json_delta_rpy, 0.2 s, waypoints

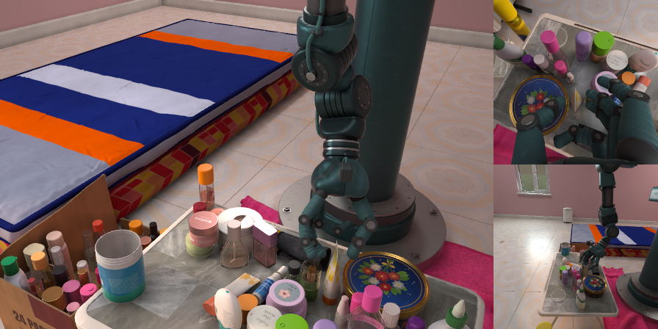R 525 86 346, 53 24 -82, 40 -92 -1, 33, tips 0 -27 145, 35 41 147, 12 24 147, -12 24 147, -35 -23 101. Camera 1077 234 832, -74 -43 -51, -50 87 0

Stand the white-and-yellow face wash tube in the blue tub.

{"arm": {"position": {"x": 0.6, "y": 0.3, "z": -1.8}, "rotation": {"roll": -0.1, "pitch": 0.0, "yaw": 0.0}, "thumb": {"thumb_x": 0.0, "thumb_y": -0.3, "thumb_z": 0.4}, "index": {"index_x": 0.0, "index_y": 0.7, "index_z": 0.2}, "middle": {"middle_x": 0.0, "middle_y": 0.4, "middle_z": -0.3}, "ring": {"ring_x": 0.0, "ring_y": 0.4, "ring_z": -0.3}, "little": {"little_x": 0.0, "little_y": 1.0, "little_z": -2.6}}}
